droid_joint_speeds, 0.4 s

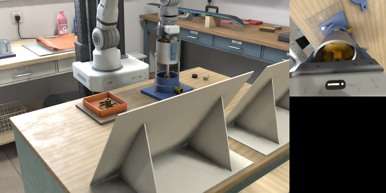R joints -9 11 109 0 60 -69, 509 69 181, 0 0 -100, 98 -22 0, 98. Torso joints 483. Camera 1540 -668 532, -79 48 -39, 52 85 0

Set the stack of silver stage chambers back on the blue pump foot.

[0.00, 0.03, 0.04, 0.00, -0.06, 0.00, 0.22, 0.000]
